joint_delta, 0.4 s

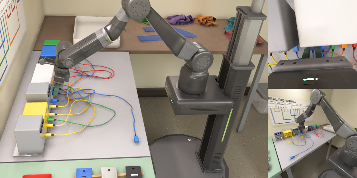R joints -10 57 62 -4 45 13, 746 51 848, 26 0 -97, 0 -100 0, 17. Torso joints 431. Base. Camera 564 1259 1689, -13 -82 -56, -99 11 6

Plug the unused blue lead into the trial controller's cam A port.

R500500500499499501515 B500500500
